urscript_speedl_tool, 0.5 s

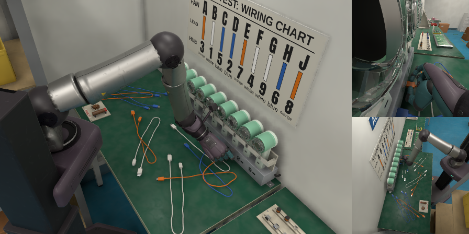R 216 881 794, 54 80 25, 45 -3 -89, 4, tips 15 34 106, 20 60 108, 7 45 62, -10 43 56, -22 42 51. Base. Camera 901, 1 66 75, 100 -1 0

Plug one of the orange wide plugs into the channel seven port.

speedl(in_tool([0.004, 0.000, 0.002, 0.00, 0.00, 0.00]), a=5)
rq_move(255)
set_thumb([0.001, 0.004, -0.002])
set_index([0.002, -0.001, 0.001])
set_middle([0.000, 0.000, 0.000])
set_ring([0.000, 0.000, 0.000])
set_little([0.000, 0.000, 0.000])
set_base([0.000, 0.000, 0.000])
